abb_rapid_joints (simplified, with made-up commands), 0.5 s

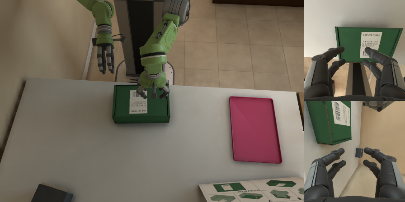R joints -45 -65 32 131 -35 -55 69, 377 -101 1032, 92 12 -38, 37 5 93, 47, tips 19 -31 147, 18 31 147, -18 31 147, -18 -31 147. L joints -14 -21 95 41 65 -153 172, 473 99 1028, 0 -1 -100, 7 -100 1, 49, tips 19 33 146, 18 -32 146, -18 -31 147, -18 31 147. Torso joints 764. Base. Camera 938 132 1932, -43 -4 -90, -6 100 -1
T_ROB_R: MoveAbsJ [-44.7,-65.1,32.0,131.2,-35.0,-55.0,69.0], v10, fine, tool0;
T_ROB_R: g_MoveTo 46.9;
T_ROB_R: Set_thumb [18.5,-31.4,146.6];
T_ROB_R: Set_index [18.4,31.4,146.5];
T_ROB_R: Set_middle [-18.4,31.4,146.9];
T_ROB_R: Set_ring [-18.4,-31.4,146.6];
T_ROB_L: MoveAbsJ [-13.8,-20.9,95.2,40.8,64.8,-153.1,172.4], v10, fine, tool0;
T_ROB_L: g_MoveTo 48.9;
T_ROB_L: Set_thumb [18.5,32.6,146.2];
T_ROB_L: Set_index [18.4,-32.3,146.3];
T_ROB_L: Set_middle [-18.4,-31.3,146.6];
T_ROB_L: Set_ring [-18.4,31.3,146.5];
Set_torso [764.4];
Set_base [0.0,0.0,0.0];

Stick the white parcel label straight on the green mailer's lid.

T_ROB_R: MoveAbsJ [-44.9,-64.9,31.8,131.0,-35.2,-55.1,69.3], v10, fine, tool0;
T_ROB_R: g_MoveTo 47.0;
T_ROB_R: Set_thumb [18.5,-31.5,146.5];
T_ROB_R: Set_index [18.4,31.6,146.4];
T_ROB_R: Set_middle [-18.4,31.5,146.8];
T_ROB_R: Set_ring [-18.4,-31.6,146.5];
T_ROB_L: MoveAbsJ [-10.5,-17.7,94.9,39.2,68.3,-157.5,172.9], v60, fine, tool0;
T_ROB_L: g_MoveTo 48.1;
T_ROB_L: Set_thumb [18.5,32.3,146.2];
T_ROB_L: Set_index [18.4,-31.4,146.5];
T_ROB_L: Set_middle [-18.4,-31.5,146.5];
T_ROB_L: Set_ring [-18.4,31.6,146.4];
Set_torso [765.6];
Set_base [0.0,-0.1,0.0];
